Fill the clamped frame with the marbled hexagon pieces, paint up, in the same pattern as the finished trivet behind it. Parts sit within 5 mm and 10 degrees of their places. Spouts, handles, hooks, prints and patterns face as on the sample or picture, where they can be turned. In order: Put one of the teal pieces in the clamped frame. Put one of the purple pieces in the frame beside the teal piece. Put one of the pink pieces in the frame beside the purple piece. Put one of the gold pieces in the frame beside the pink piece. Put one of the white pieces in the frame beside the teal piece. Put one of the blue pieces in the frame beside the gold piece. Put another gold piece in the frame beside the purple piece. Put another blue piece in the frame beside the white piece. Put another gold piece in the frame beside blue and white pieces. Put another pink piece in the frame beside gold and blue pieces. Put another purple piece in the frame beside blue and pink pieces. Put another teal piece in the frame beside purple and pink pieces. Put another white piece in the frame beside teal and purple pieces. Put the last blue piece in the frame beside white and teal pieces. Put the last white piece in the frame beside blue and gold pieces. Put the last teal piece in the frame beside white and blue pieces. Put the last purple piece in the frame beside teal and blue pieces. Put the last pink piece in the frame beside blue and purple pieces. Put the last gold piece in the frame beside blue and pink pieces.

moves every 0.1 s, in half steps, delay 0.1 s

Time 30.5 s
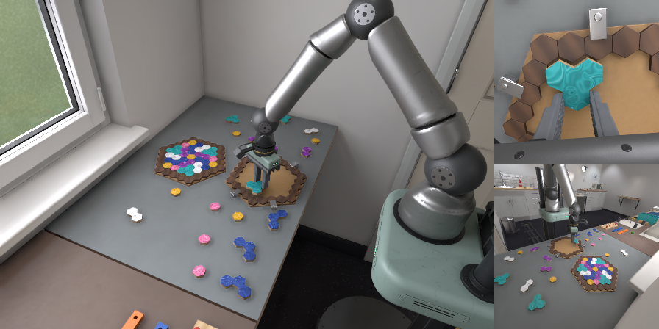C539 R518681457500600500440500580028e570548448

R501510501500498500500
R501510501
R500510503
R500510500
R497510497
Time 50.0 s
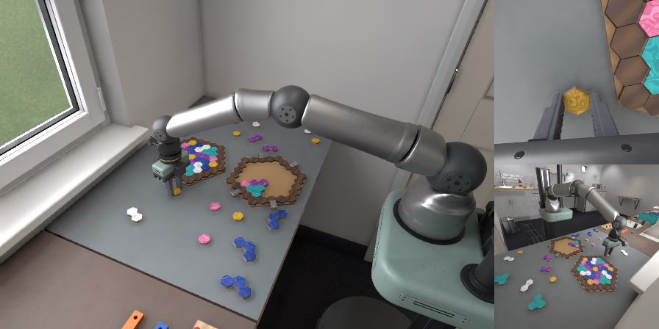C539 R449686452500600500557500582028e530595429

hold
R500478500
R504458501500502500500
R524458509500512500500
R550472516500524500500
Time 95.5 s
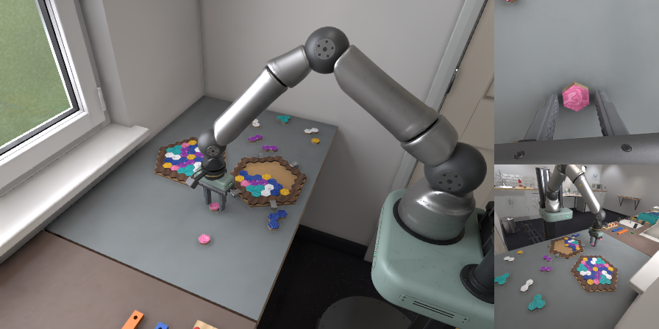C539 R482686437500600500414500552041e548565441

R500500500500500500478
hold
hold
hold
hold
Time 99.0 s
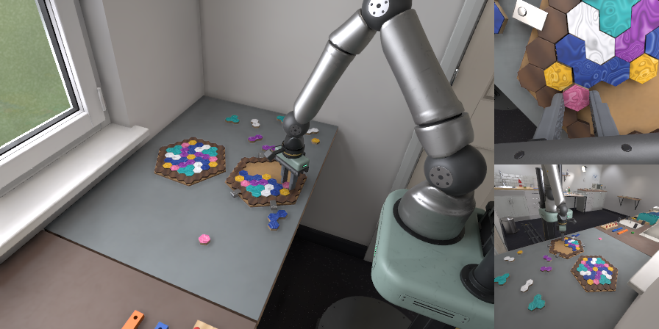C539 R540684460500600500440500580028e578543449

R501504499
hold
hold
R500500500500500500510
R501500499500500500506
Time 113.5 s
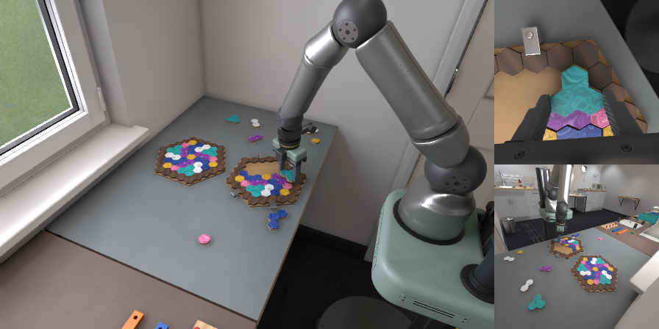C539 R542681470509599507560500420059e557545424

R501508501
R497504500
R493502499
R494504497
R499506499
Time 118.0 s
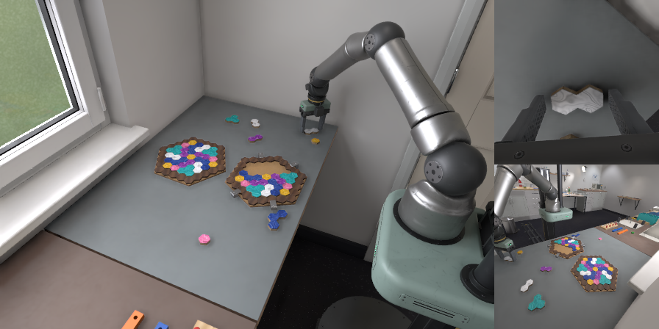C539 R573686549500600500595500530072e595572480

hold
R500498500500500500478
hold
hold
hold
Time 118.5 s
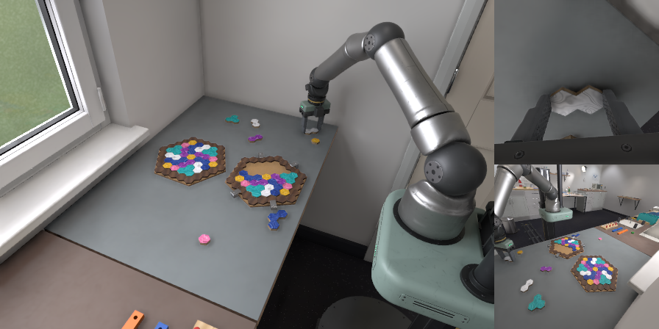C539 R573686549500600500595500530059e595572480

hold
hold
R500478500
R498458496
R487458475500502500500
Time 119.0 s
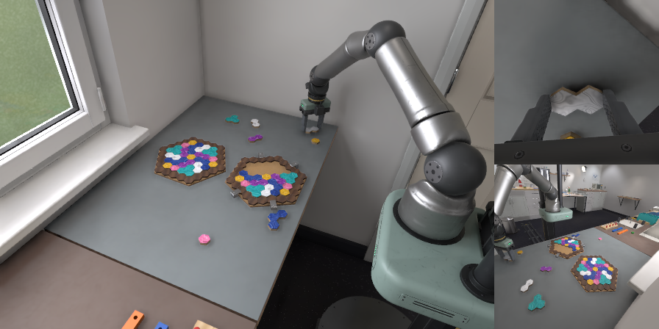C539 R573684549500600500595500530059e595571480

R475472453500504500500
R463484431500506500500
R458492419499506499500
R455496413499506499500
R455498413500508500500
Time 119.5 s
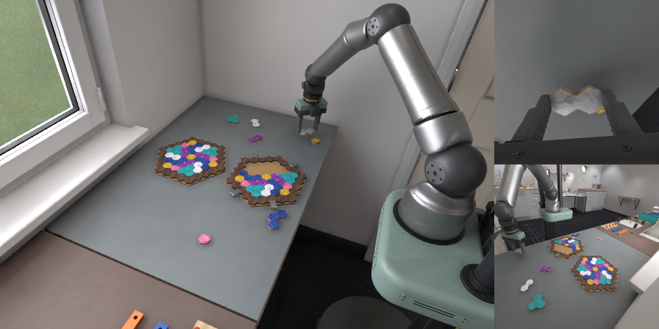C539 R564677532500600500597500526059e591559471

R456500412500508500500
R455500413500506500500
R455500413500506500500
R455500413497506500500
R455500413497506500500
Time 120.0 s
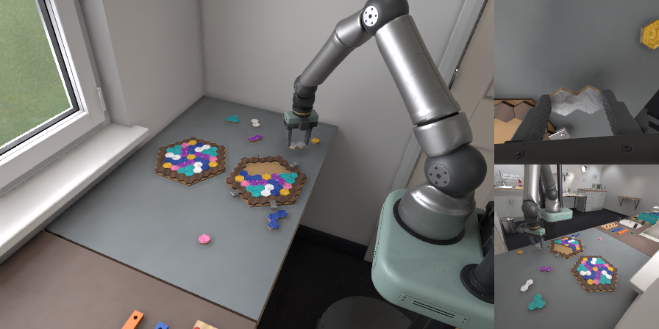C539 R552677508500600501598500520059e582550459

R455500413500508500500
R455502413500508500500e473482459
R456508417500506500500e473490465
R466516434500504500500
R477522454
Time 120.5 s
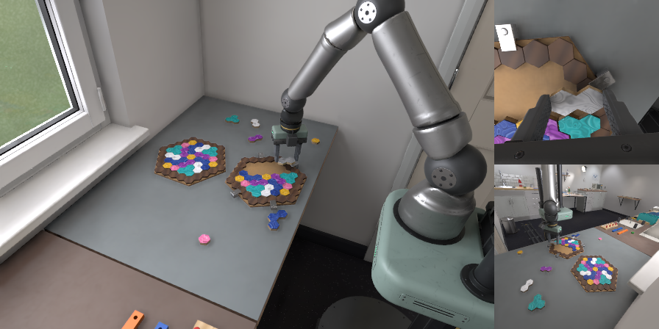C539 R540678484500600500599500513059e574545447

R488516478499502501500
hold
R500498500500500500500
hold
R500500500
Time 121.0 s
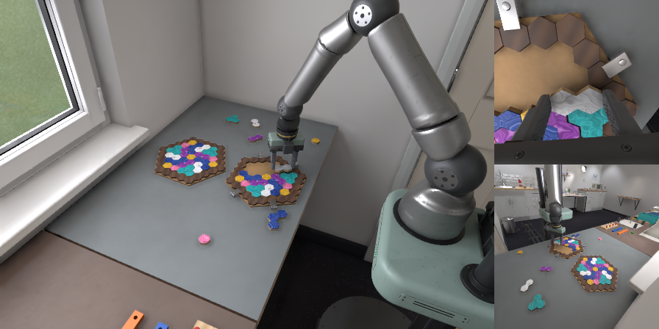C539 R537681480500600500599500512059e571546445

R500504500
R500508500
R500508500
R500506500
R499504499
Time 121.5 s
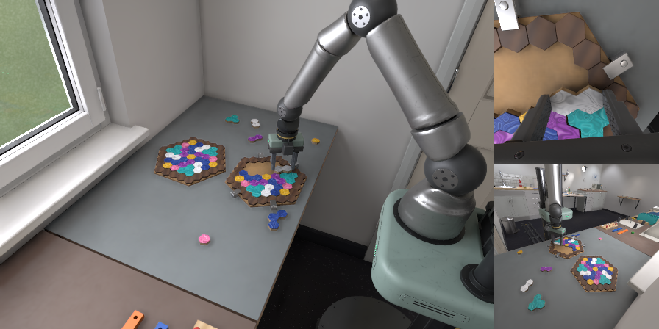C539 R537682480500600500599500512059e570546446

R498504496
R498504496
R500506500
R501508501
R504508501
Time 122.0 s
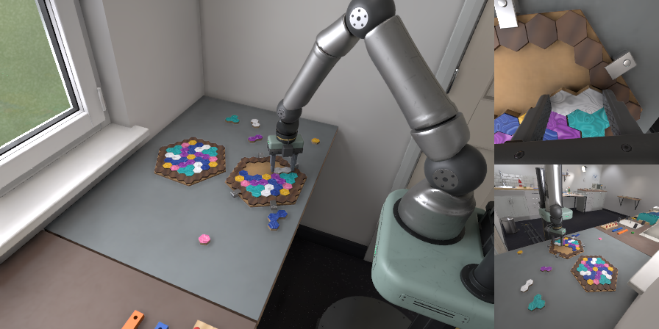C539 R537683480500600500599500512059e569547446

R503506500
hold
R500500500
hold
R500500500500500500510
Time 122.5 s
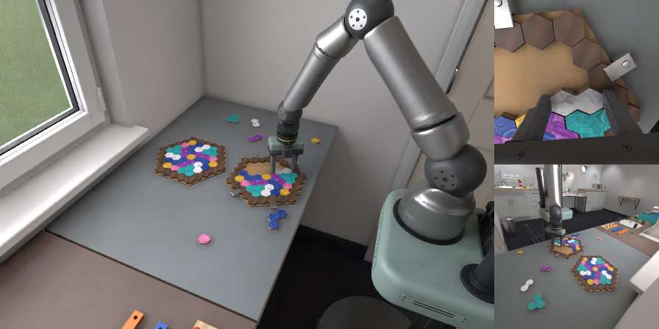C539 R538685480500600500599500512059e569548446

R500500500500500500506
hold
hold
hold
hold
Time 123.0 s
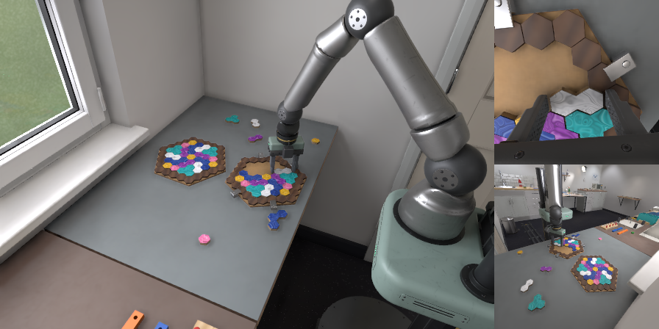C539 R538685480500600500599500512065e569548447

R500486500
R498472496500498500507
R496470475500494500500
R492478449500488500500
R489486428500484500500
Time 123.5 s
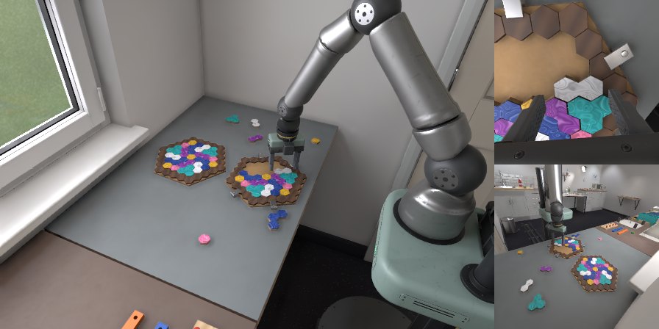C539 R537679476500600500599500515072e571544443

R487492416500480500500
R487498410500480500500
R486500409499480499500
R484500410499480499500
R484500410500480500500
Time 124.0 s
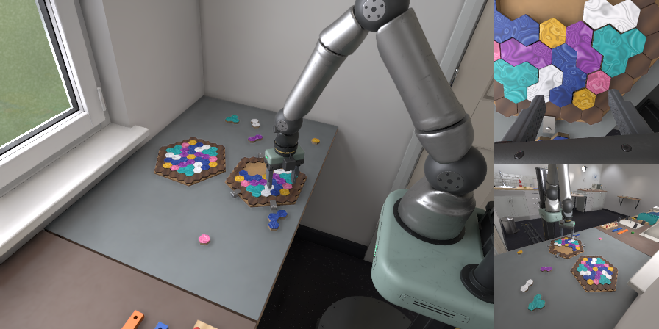C539 R533678452500600500594500533072e569539432

R487504410500480500500
R487508413500480500500
R490514431500484500500
R491518454500490500500
R496514478
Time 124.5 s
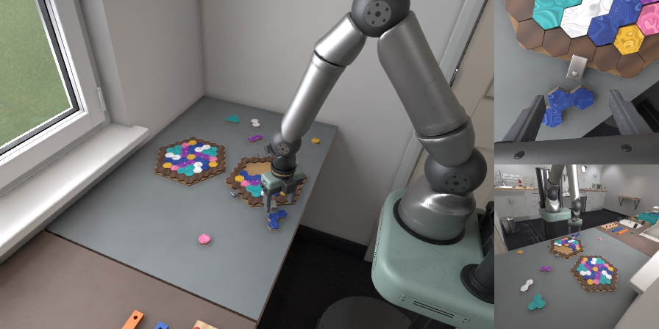C539 R530680430500600500587500549072e564538419

hold
hold
hold
R497508500
R497518500500504500500
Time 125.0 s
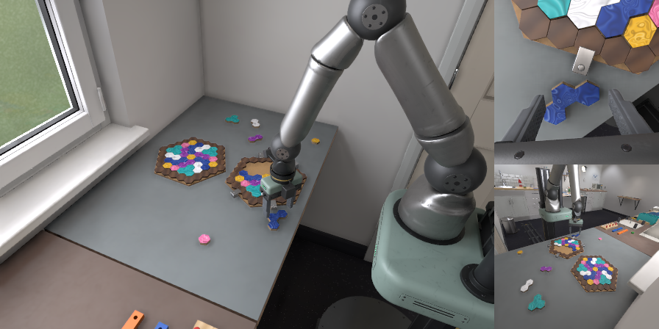C539 R530682429500600500587500550072e562539418

R497524500
R500520500
R500512500
R500504500
hold
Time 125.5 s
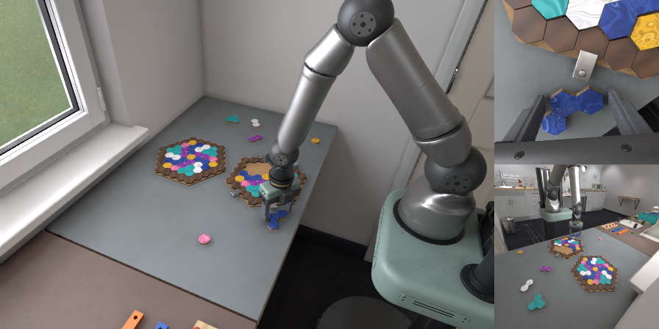C539 R529686429500600500588500548072e558542419

R500500500500500500478
hold
hold
hold
hold
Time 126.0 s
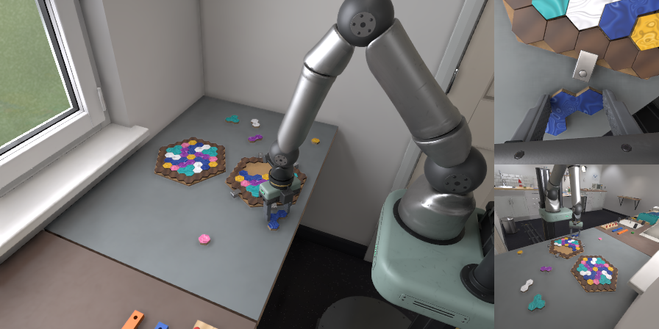C539 R529686429500600500588500548059e558542419

hold
R500478500
R502456504
R503456527500506500500
R503472557499512499500
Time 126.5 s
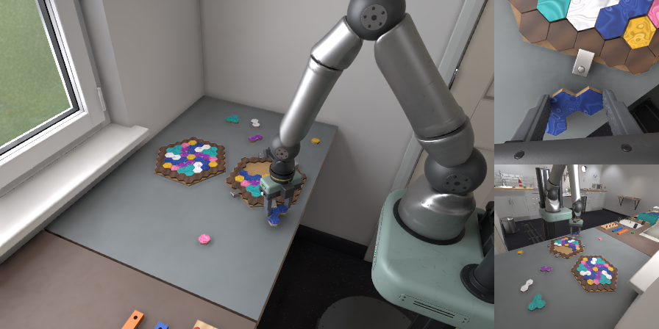C539 R530680430500600500588500548059e562539418

R504484582499516499500
R505492596500518500500
R506498600501518501500
R506500603501518501500
R506500603500520500500
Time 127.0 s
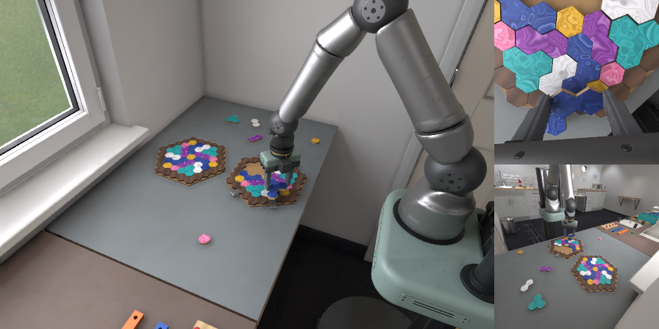C539 R531677454500600500594500533059e567539429

R508500602500520500500e513520555
R508504602500520500500
R506508597501518501500
R505516578501514501500
R503520554500510500500
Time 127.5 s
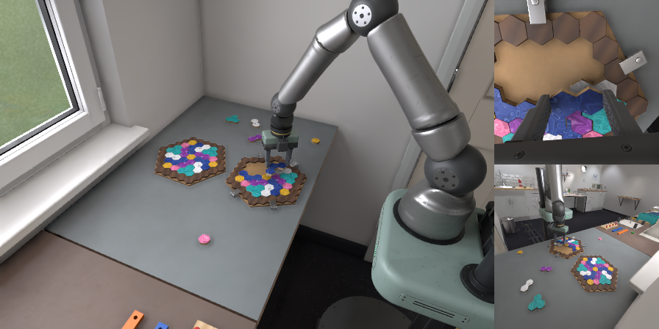C539 R532679481500600500599500516059e570545443

R500514527500506500500
hold
hold
hold
R500500500
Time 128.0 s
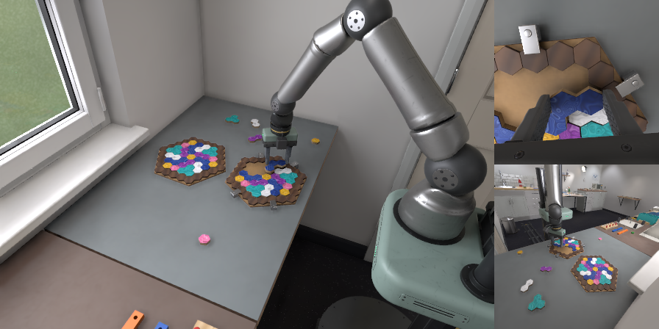C539 R533681486500600500599500512059e569549447

R500502500
R500506503
R500508503
R500508500
R499506499
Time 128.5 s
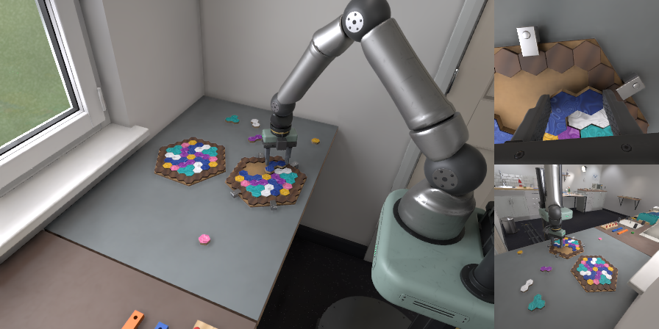C539 R533682487500600500599500512059e569550448

R498502496
R498502496
R500506497
R501508499
R503508500500498500500
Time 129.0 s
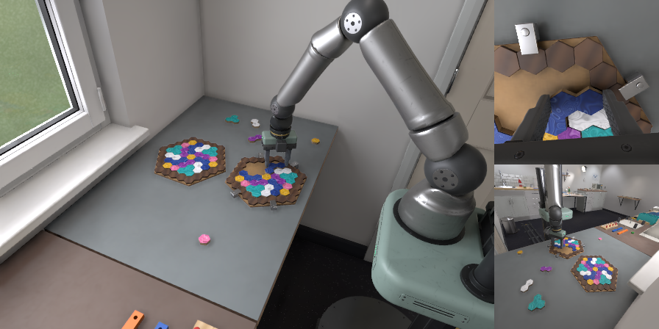C539 R532684486500600500599500512059e568550448

R503506500
hold
hold
R501500501500500500510
R501500501500500500506
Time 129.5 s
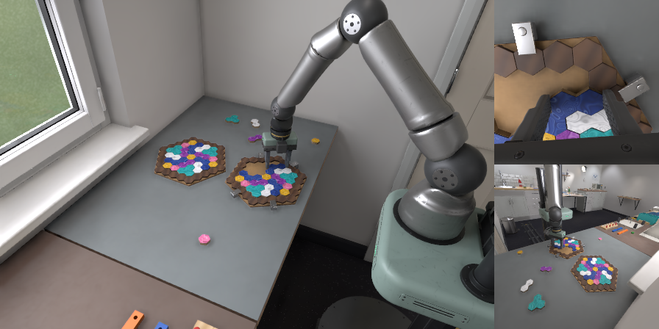C539 R533685486500600500599500513059e568551449

R500500500
hold
hold
hold
R500486500
